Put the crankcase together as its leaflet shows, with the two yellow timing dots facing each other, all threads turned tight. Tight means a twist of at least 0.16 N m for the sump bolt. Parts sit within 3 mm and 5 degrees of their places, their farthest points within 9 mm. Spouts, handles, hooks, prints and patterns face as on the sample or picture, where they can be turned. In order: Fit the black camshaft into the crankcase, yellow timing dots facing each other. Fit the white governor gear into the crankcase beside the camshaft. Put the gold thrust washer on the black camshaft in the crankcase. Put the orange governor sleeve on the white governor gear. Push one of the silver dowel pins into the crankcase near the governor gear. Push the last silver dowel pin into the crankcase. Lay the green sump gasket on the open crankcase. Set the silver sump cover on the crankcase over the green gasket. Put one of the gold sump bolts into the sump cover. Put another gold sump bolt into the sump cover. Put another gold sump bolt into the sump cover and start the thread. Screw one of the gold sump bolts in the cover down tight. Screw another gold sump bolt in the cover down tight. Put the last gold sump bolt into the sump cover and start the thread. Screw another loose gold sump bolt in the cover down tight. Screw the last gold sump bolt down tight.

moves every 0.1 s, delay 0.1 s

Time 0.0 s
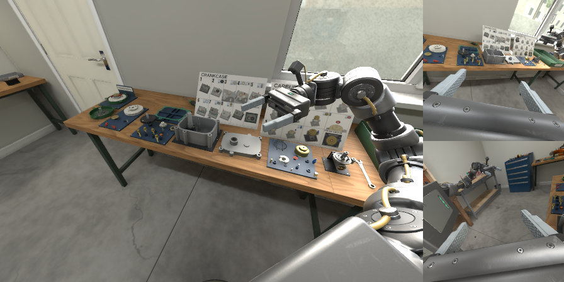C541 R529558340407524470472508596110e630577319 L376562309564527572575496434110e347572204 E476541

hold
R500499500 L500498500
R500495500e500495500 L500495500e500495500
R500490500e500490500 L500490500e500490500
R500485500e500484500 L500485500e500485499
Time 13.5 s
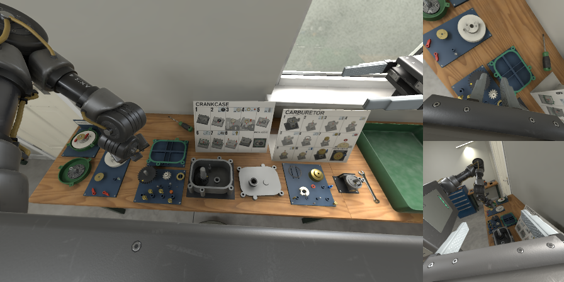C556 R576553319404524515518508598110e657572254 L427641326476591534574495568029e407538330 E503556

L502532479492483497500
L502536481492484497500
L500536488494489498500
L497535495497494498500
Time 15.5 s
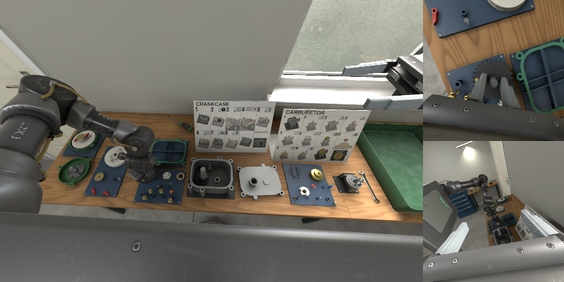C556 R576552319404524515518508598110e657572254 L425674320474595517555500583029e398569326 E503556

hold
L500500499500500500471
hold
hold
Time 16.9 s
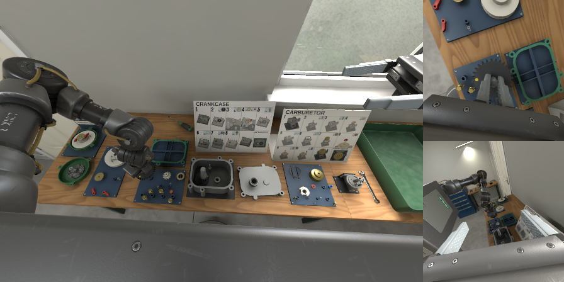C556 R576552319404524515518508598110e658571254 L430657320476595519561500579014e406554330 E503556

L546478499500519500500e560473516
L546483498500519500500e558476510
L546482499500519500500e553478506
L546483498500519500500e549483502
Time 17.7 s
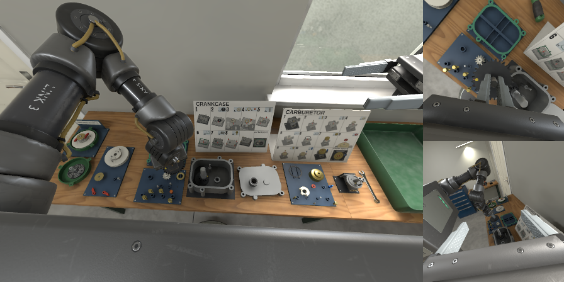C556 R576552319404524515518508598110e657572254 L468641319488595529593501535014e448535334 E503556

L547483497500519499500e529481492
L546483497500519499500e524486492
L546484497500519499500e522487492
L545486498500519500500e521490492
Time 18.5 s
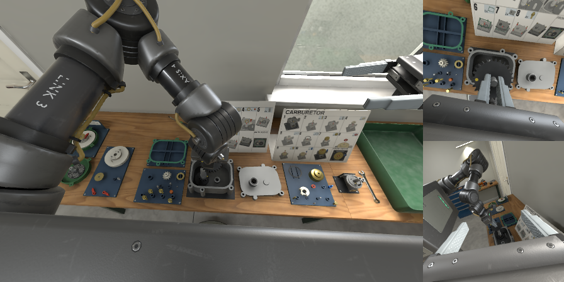C556 R576552319404524515518508598110e657572254 L504633317504595530599501484014e466530328 E503556

L508552500
L501553500e498558505
L498547499e492556503
L497536499e494540500
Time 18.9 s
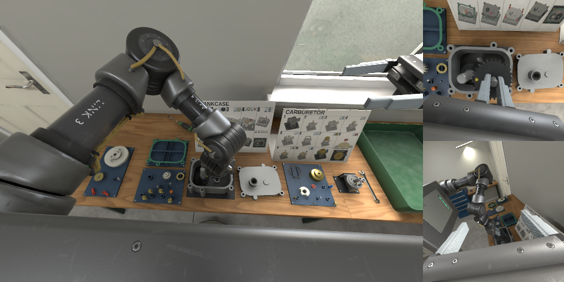C556 R576552319404524515518508598110e657571254 L509652316507595530597500476014e469550330 E503556

L498522499501500500500
L499511500
L499504499
hold
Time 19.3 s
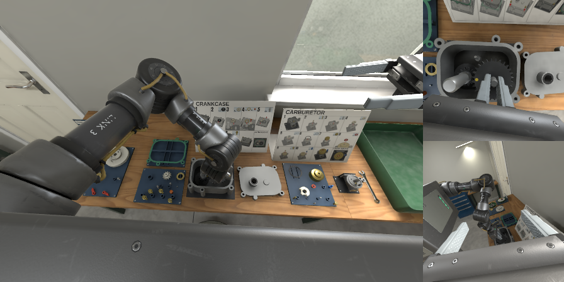C556 R576552319404524515518508598110e657571254 L509663316507595531597500476014e468562330 E503556

hold
hold
hold
L500502500499500501500
L500504500e496509500
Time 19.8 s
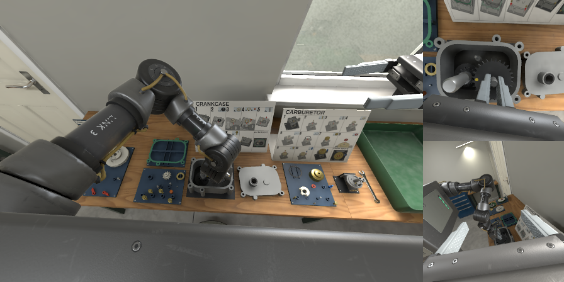C556 R576552319404524515518508598110e657571254 L509664316507595530597500476014e468562330 E503556

L500505500499500501500e494513500
L499506500e494513500
L499505500e495510500
L499505499
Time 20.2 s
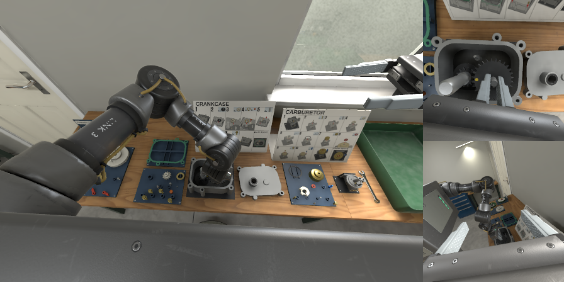C556 R576552319404524515518508598110e657571254 L509666316506596529597501476014e466567330 E503556

L500505499
L500505499
L500505500
L500505500
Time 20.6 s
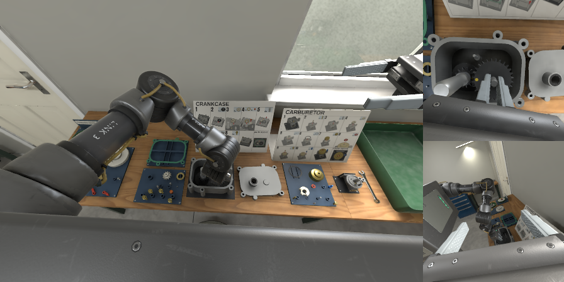C556 R576552319404524515518508598110e657572254 L509669316506595529597502476014e465570329 E503556

L499506499
L499505499
L500505499
L500505499
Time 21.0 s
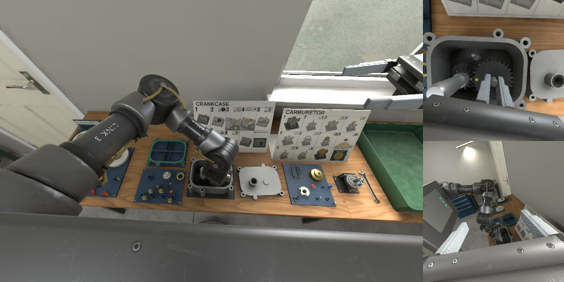C556 R576552319404524515518508598110e657572254 L509671316506595529597501476014e465572329 E503556

hold
hold
hold
L500499500500500500500
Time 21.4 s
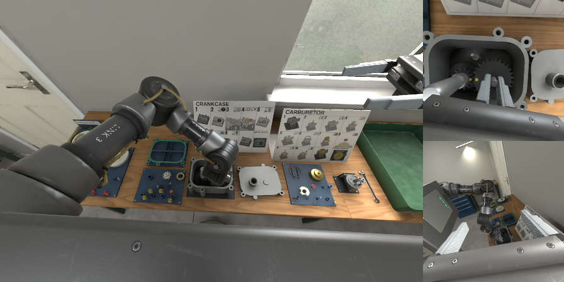C556 R576552319404524515518508598110e657572254 L509672316506595530597501476014e465572329 E503556

hold
hold
hold
L500500500500500500517
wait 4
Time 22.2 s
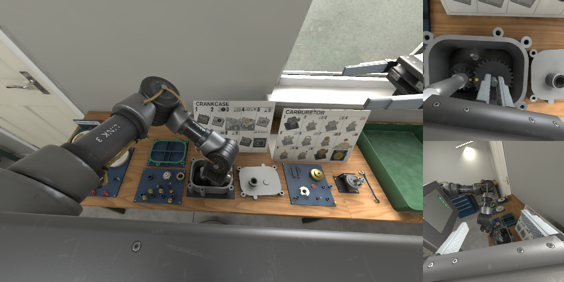C556 R576552319404524515518508598110e657572254 L509672316506595530597502476014e465572329 E503556

hold
hold
L499500500
L499499500
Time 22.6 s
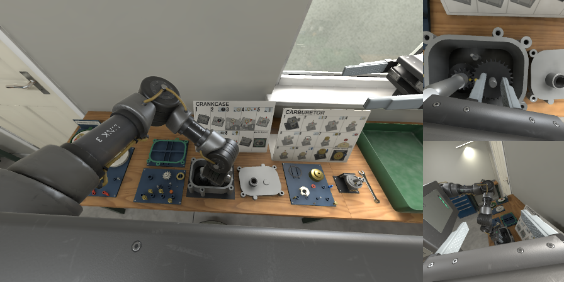C556 R576552319404524515518508598110e657572254 L509672316506595530597502476031e465572329 E503556

L499492499
L500483499499500500500
L500471499
L499460500
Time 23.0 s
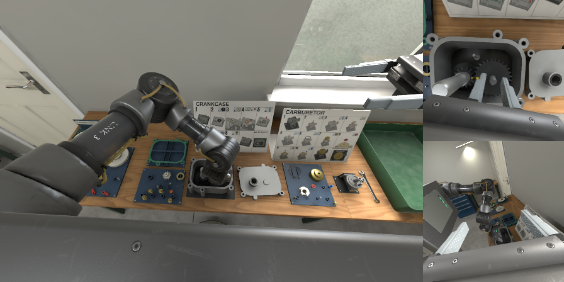C556 R576552319404524515518508598110e657572254 L509665316506596529597501476031e465567330 E503556

L495455500500502500500e500456505
Re500500501 L487456501501504500500e496448505
L472468502501508499500e479459508
L458484502501512499500
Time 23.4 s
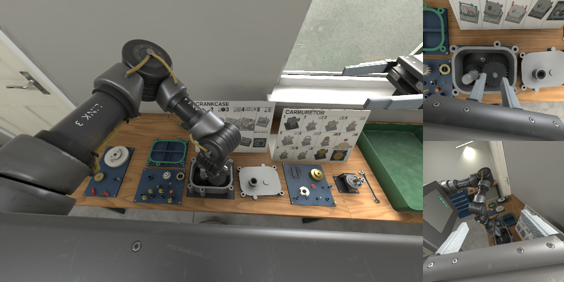C556 R576553319404524515518508598110e657572254 L505649316508595530596501472031e464553331 E503556

L449498502502515498500e437506512
L446507502502516498500e423521509
L445512501502516498500e412526501
L445513501502516498500
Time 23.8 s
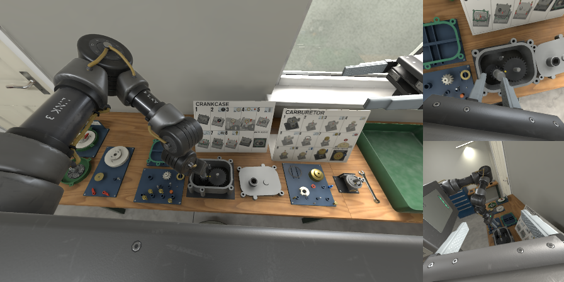C556 R576552319404524515518508598110e657572254 L482650317517594529586500450031e431554335 E503556

L447512501502516498500
L447511501502517499500
L446512501502517498500
L446514501502517498500
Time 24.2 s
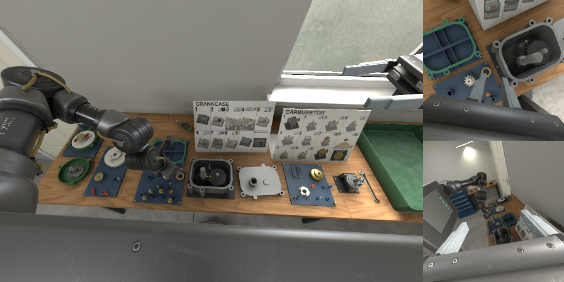C556 R576552319404524515518508598110e657572254 L463654317525593527574499433031e397563326 E503556

L454523503503515498500e430516436
L464533505503513498500
L481538507502509499500
L498537508
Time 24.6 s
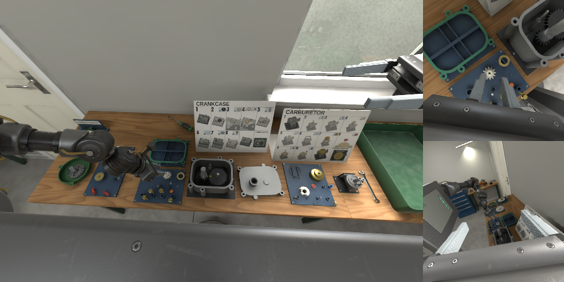C556 R576552319404524515518508598110e658572255 L445667320533591524559500419031e365573299 E503556

L506529506
L505518503
L502508500
hold
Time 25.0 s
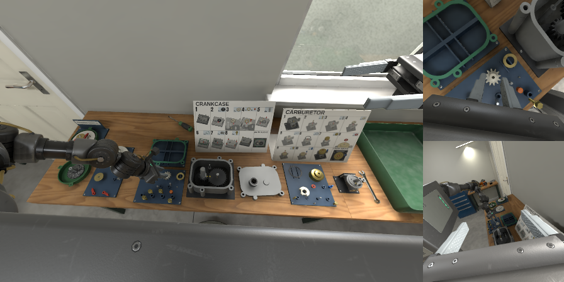C556 R576552319404524515518508598110e657572254 L446676321533591524558500419031e368579299 E503556

hold
hold
hold
L502507502
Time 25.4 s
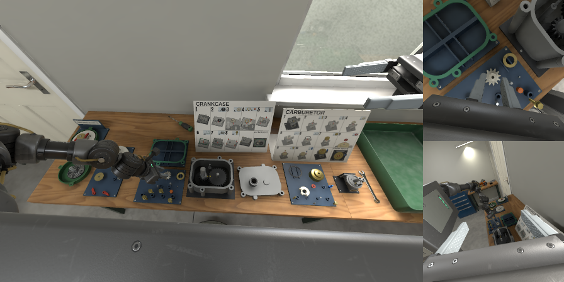C556 R576552319404524515518508598110e657572254 L446676321533591524558500419031e368579299 E503556

L503513502
L503514502
L503510502
L502505501
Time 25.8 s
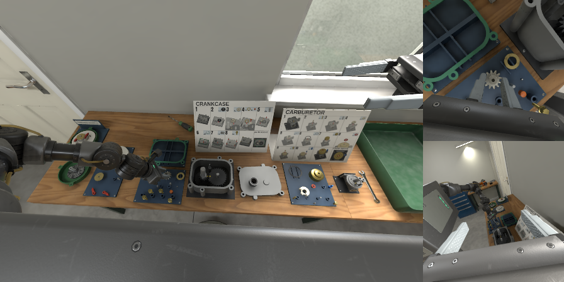C556 R576552319404524515518508598110e657572254 L447680322533591524558500419031e369582300 E503556

hold
hold
L500500500500500500482
hold
L500500500
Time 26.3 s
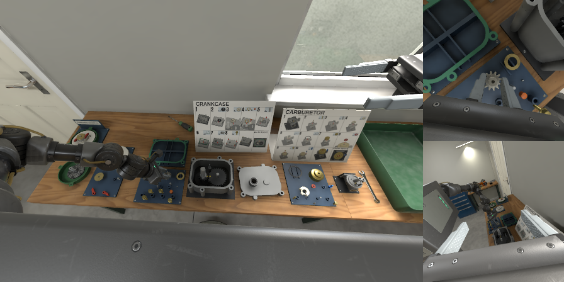C556 R576552319404524515518508598110e657572254 L448681322533591524558500419031e370583300 E503556

hold
L500498500
L500489500
L501477500e497483505
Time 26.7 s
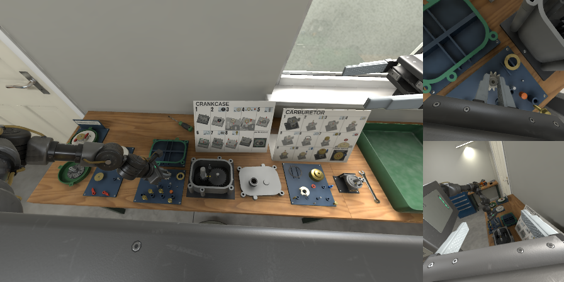C556 R576552319404524515518508598110e657572254 L448680322533591524558500419017e370582300 E503556

L505466503500503500500
L512461507500506500500
L523467515500512500500
L534478521499517501500
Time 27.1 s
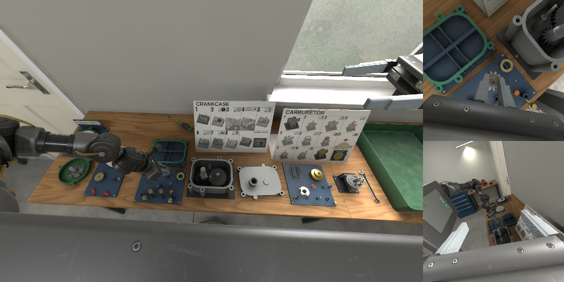C556 R576552319404524515518508598110e657572254 L451667324535591522554500416017e371573306 E503556

L539488523499520501500
L540494521500520500500
L540496515500520499500
L541495510500520499500e539494526
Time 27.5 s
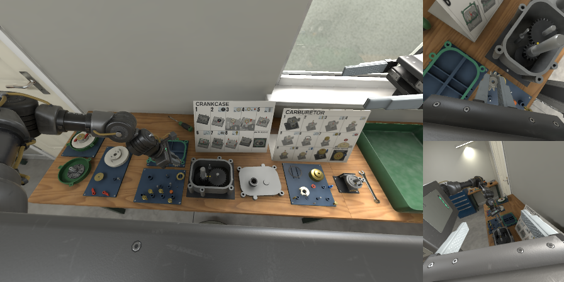C556 R576553319404524515518508598110e657572254 L465662332538592512531500405017e382570316 E503556

L541496502500520500500
L543496497501520500500
L544496491500520500500
L543496488500520500500
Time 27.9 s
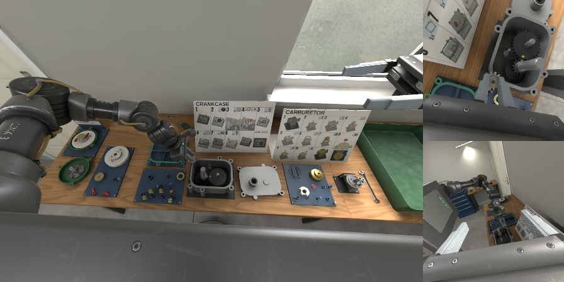C556 R576552319404524515518508598110e657572254 L482661334541591501502500400017e399569326 E503556

L539498488500518500500
L532500489500515500500
L520504493500509500500
L508507497500504499500
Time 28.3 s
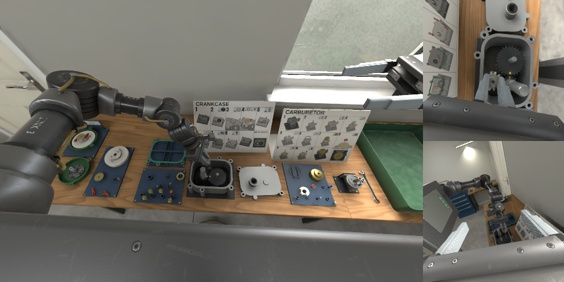C556 R576552319404524515518508598110e657572254 L500660329539591489475500403017e418569332 E503556

L501506499
hold
hold
hold
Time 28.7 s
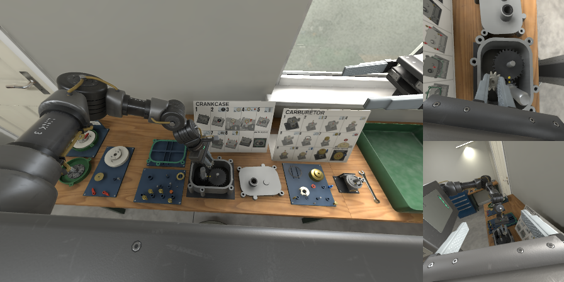C556 R576552319404524515518508598110e657572254 L501662328540591489473500404017e418570332 E503556

hold
L500501500500500501500
L500503500
L500505499500501501500
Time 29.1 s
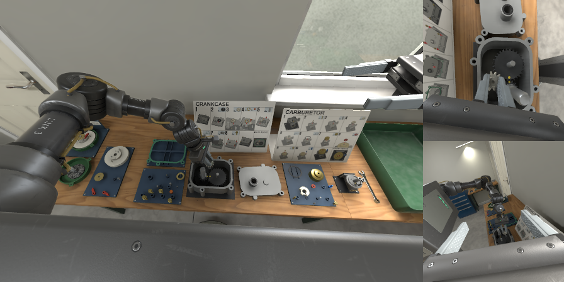C556 R576552319404524515518508598110e657572254 L501662328539591489473499404017e418571332 E503556

L500506499
L500506500
L500506500
L500506500
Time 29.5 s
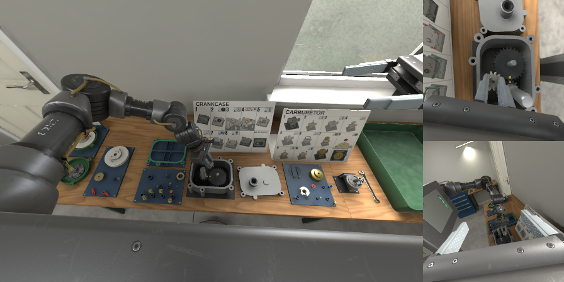C556 R576552319404524515518508598110e657572254 L501664328538592488472499404017e419572332 E503556

L500505500
L500505500
L499506500
L499506500
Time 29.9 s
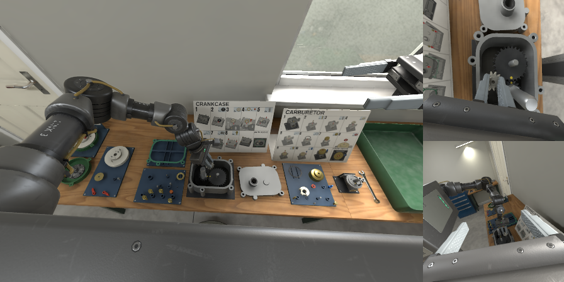C556 R576552319404524515518508598110e657572254 L501667328538592488472499404017e420573331 E503556

L500506500
L500506500
L500506500
L500505500
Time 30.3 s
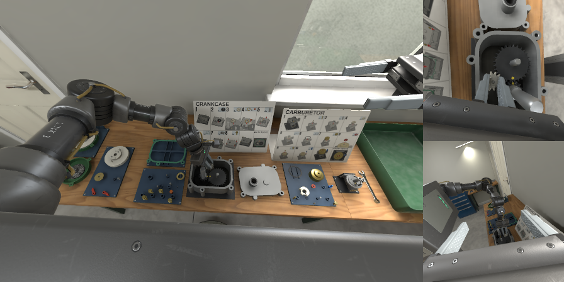C556 R576552319404524515518508598110e657572254 L501669328538592488472499404017e420575331 E503556

L500505500
L499506500
L499506500
L500505500
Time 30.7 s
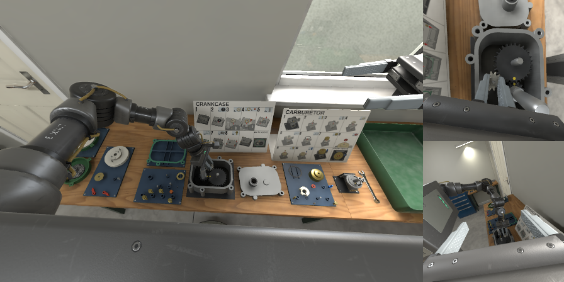C556 R576552319404524515518508598110e657572254 L501672328539591488472499404018e420577331 E503556

hold
L500500500
hold
hold
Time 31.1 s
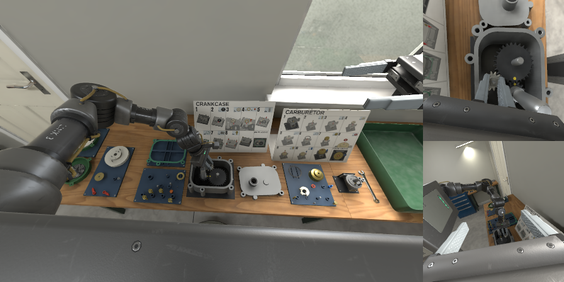C556 R576552319404524515518508598110e657572254 L501672328539592488472499404017e421577331 E503556

hold
hold
hold
L500500500500500500510
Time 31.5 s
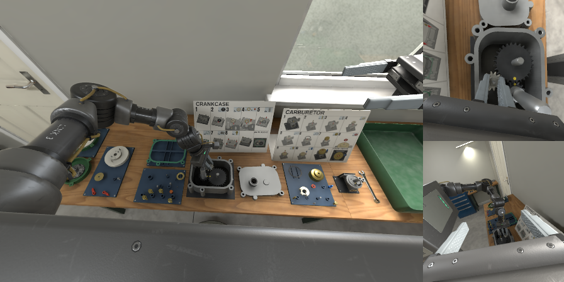C556 R576552319404524515518508598110e657572254 L501672328539592488472499404017e421577331 E503556

L500500500500500500508
hold
hold
L499497500
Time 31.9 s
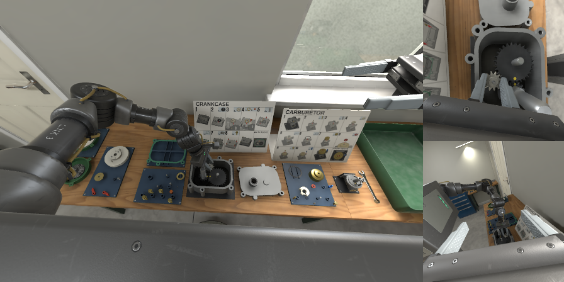C556 R576552319404524515518508598110e657572254 L501672328538592488472499404025e421577331 E503556

L497488501500499500500
L489482503500496500500
L473485508500489499500
L459491512500484498500
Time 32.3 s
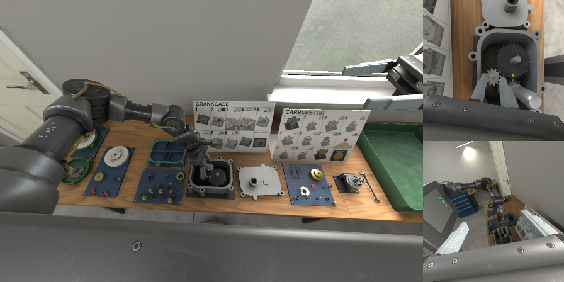C556 R576553319404524515518508598110e657572254 L497667329539592490476499403025e418574331 E503556

L453496511500482498500
L453498505500481498500
L456499497500481497500
L459499488501481498500
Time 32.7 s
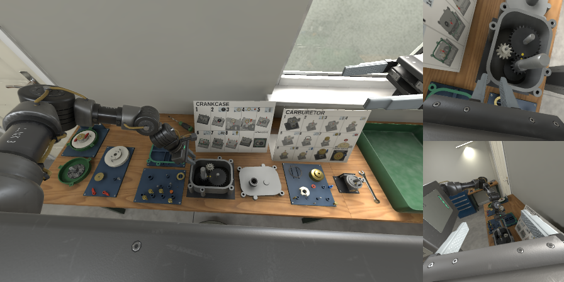C556 R576552319404524515518508598110e657572254 L477665332543590503506500400025e392574321 E503556

L461500479501481498500
L465505474500482498500e461507468
L472519474500484498500e471515470
L483530481500487499500
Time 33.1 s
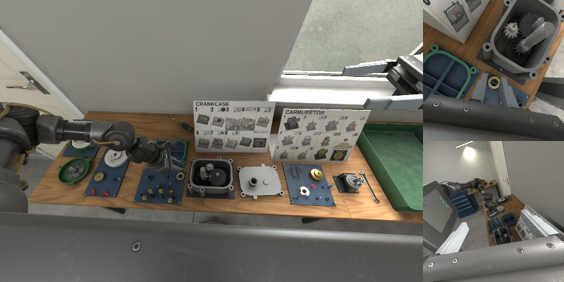C556 R576552319404524515518508598110e657572254 L462668323544589515532500405025e376577308 E503556

L497535492500493499500
L506532501
L508522503
L505512502
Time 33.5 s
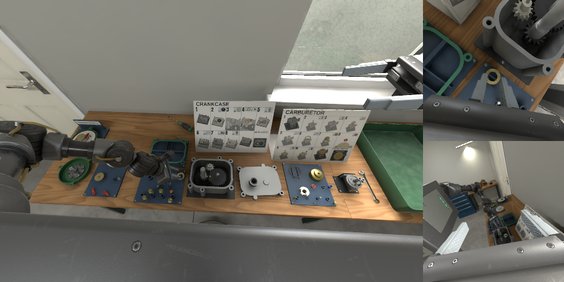C556 R576553319404524515518508598110e657572254 L462680321543588517538500407025e376585305 E503556

hold
hold
hold
L500500500
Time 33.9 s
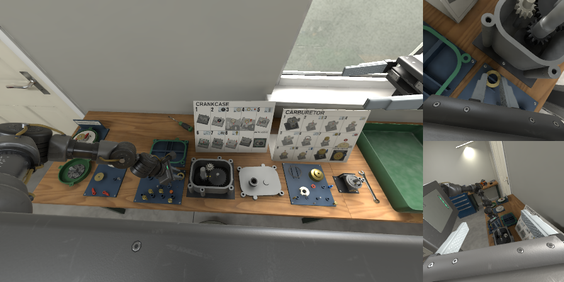C556 R576553319404524515518508598110e657572254 L463682321543588517538500407025e378588306 E503556

L500500500500500500524
hold
hold
hold
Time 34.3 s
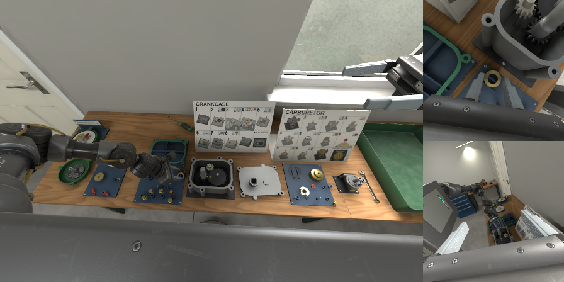C556 R576553319404524515518508598110e657572254 L463682321543588517538500407045e378588305 E503556

hold
L502505501
L504511501
L504512501
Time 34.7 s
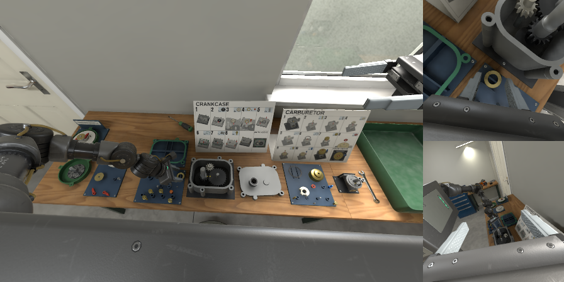C556 R576553319404524515518508598110e657572254 L464684321543588517538500407049e379589305 E503556

L503509501
L502505501
hold
hold
